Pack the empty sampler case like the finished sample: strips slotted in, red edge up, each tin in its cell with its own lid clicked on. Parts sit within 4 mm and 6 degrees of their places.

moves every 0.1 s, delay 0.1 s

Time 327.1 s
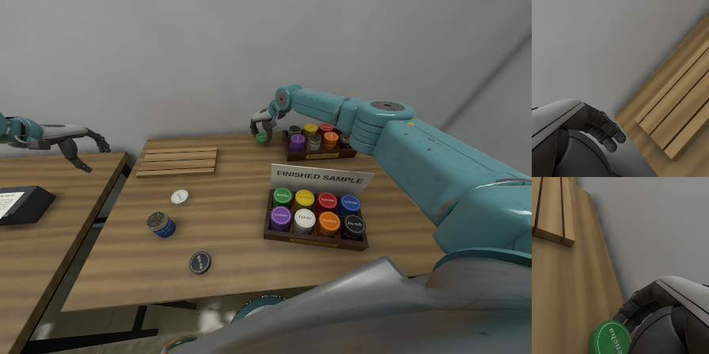C551 R497617398500600500423500564048t515515624i521578625m504578625e558555327 L376593344500600500497500400064t515493625i522413625m504414625e379541248 E480551

Rt500511499i500494499
hold
R500494500t501511499
R502484500
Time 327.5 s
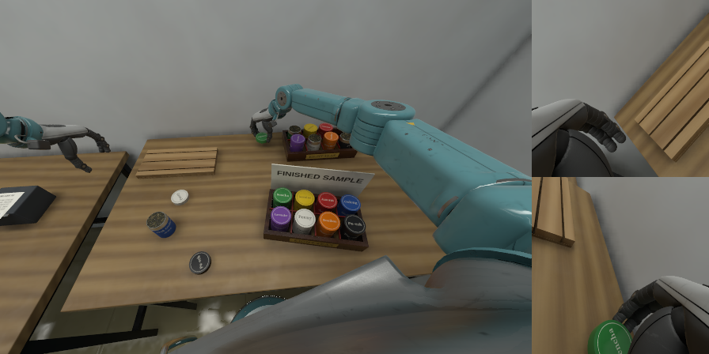C551 R497617397500600500423500564048t515514624i521577625m504578625e558554327 L376593343500600500497500400064t515493625i522413625m504414625e379541248 E480551

R511474501
R523467502499500500500
R535469503
R543475504498500499500
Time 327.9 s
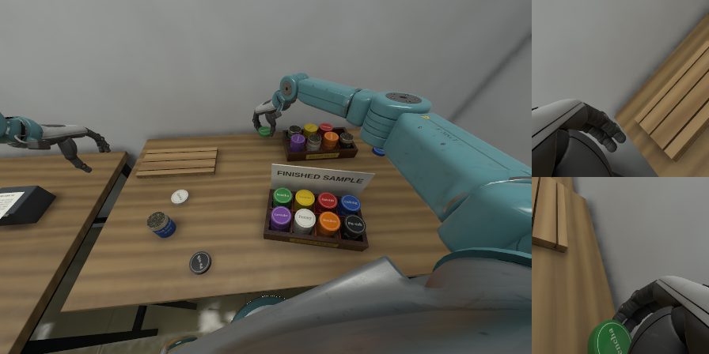C551 R503605398500600500423500564048t515514624i522577625m504578625e567549327 L376593343500600500497500400064t515493625i522413625m504414625e379541248 E480551

R548483505
R548487505498500499500e527491495
R542491504
R532493503
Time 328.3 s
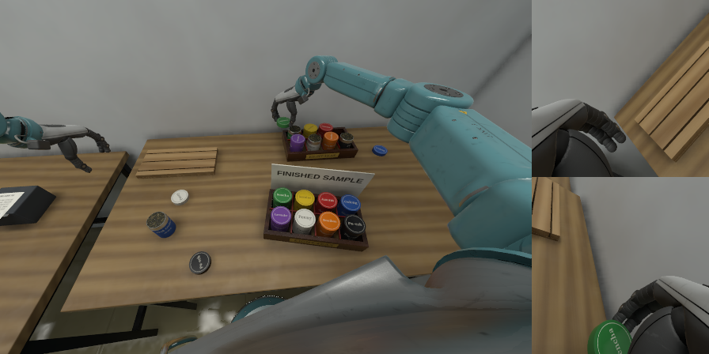C551 R523598400502600498423502564048t515514624i522577625m504578625e579545325 L376593343500600500497500400064t515493625i522413625m504414625e379541248 E480551

R520496502499500499500
hold
R501499500
hold
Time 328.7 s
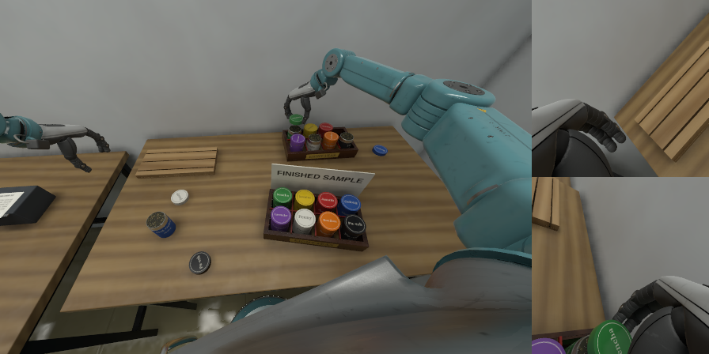C551 R530597400502600497423504564048t515514624i522577625m504578625e581545325 L376593343500600500497500400064t515493625i522413625m504414625e379541248 E480551

hold
R500504500t502512499
R500508500
R500509500
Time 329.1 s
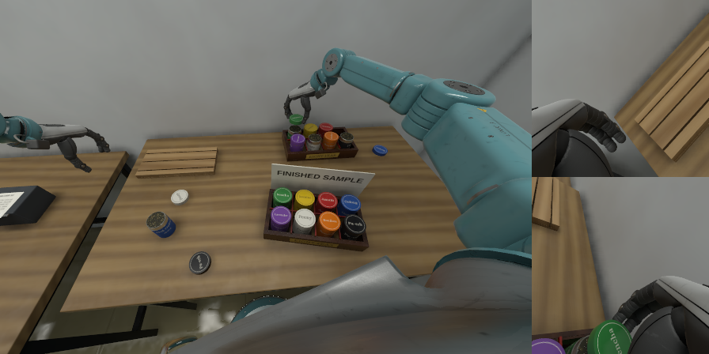C551 R530598400503600497423504564048t516514624i522577625m504578625e581546325 L376593343500600500497500400064t515493625i522413625m504414625e379541248 E480551

R500508500
R500508499
R500508499
R500507500
